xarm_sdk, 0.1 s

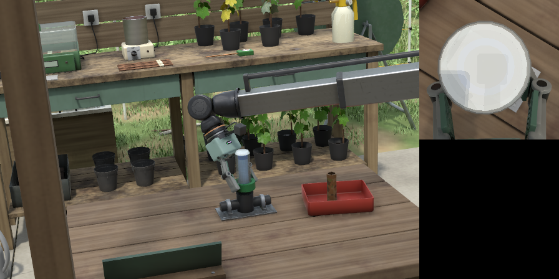R 877 -30 82, -44 40 -81, 67 74 0, 57. Base. Camera 834 1679 770, 7 -95 -31, -100 -5 -7
arm.set_servo_cartesian([876.6, -29.8, 81.9, -179.9, -36.1, 137.7])
arm.set_gripper_position(502)
base.move(0.0, 0.0, 0.0)

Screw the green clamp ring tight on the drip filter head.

arm.set_servo_cartesian([875.9, -29.3, 80.8, -180.0, -36.1, 123.7])
arm.set_gripper_position(417)
base.move(-0.1, 0.0, 0.0)
